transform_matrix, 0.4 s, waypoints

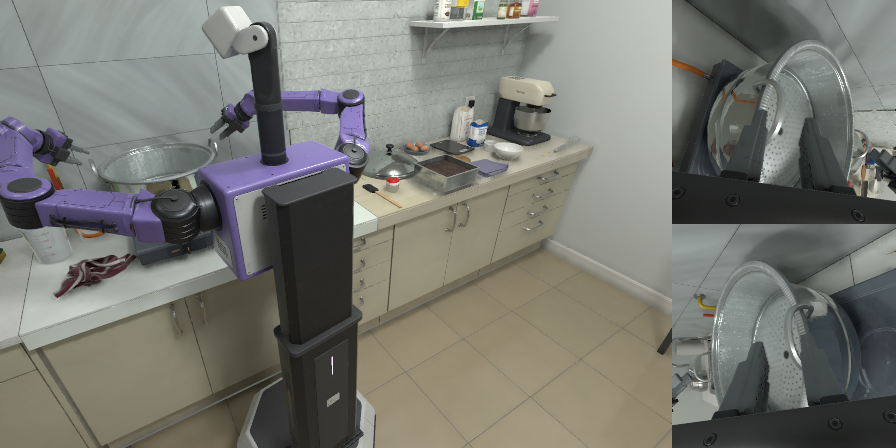R 646 -78 356, 59 56 -58, -2 -71 -71, 32. L 661 371 366, 55 -60 -58, -3 -71 70, 32. Base. Camera -730 394 779, 69 -51 -52, -60 -80 -1
right matrix: 0.806 -0.020 0.592 0.646 -0.431 -0.706 0.563 -0.078 0.406 -0.708 -0.577 0.356; gripper: 0.032
left matrix: 0.832 -0.028 0.554 0.661 0.374 -0.709 -0.597 0.371 0.410 0.704 -0.580 0.366; gripper: 0.032
base: 0.000 0.000 0.000

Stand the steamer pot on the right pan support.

right matrix: 0.804 -0.020 0.594 0.674 -0.433 -0.704 0.563 -0.056 0.407 -0.710 -0.575 0.327
left matrix: 0.831 -0.028 0.556 0.688 0.376 -0.709 -0.597 0.345 0.411 0.705 -0.578 0.336
